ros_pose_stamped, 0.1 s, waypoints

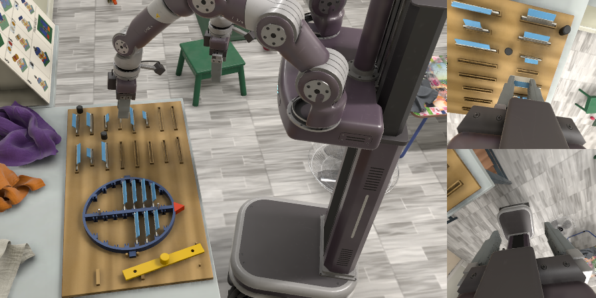R 332 -113 88, 0 0 -100, 0 -100 0, 94. L 562 111 74, 13 4 -99, 31 -95 0, 30. Base. Camera 182 1196 1072, 6 -70 -71, -99 -14 5
right_pose: {position: {x: 0.3317, y: -0.1130, z: 0.0883}, orientation: {x: -1.000, y: 0.000, z: 0.001, w: 0.000}}
right_gripper: {position: 0.0940}
left_pose: {position: {x: 0.5624, y: 0.1107, z: 0.0741}, orientation: {x: -0.985, y: -0.155, z: -0.069, w: 0.009}}
left_gripper: {position: 0.0303}
base: {forward: 0.0000, left: 0.0000, turn_left: 0.000}

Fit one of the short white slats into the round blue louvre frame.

right_pose: {position: {x: 0.3313, y: -0.1126, z: 0.0886}, orientation: {x: -1.000, y: 0.000, z: 0.000, w: 0.000}}
left_pose: {position: {x: 0.5000, y: 0.2011, z: 0.0835}, orientation: {x: -0.985, y: -0.159, z: -0.068, w: 0.013}}
left_gripper: {position: 0.0224}
base: {forward: 0.0000, left: -0.0002, turn_left: -0.001}
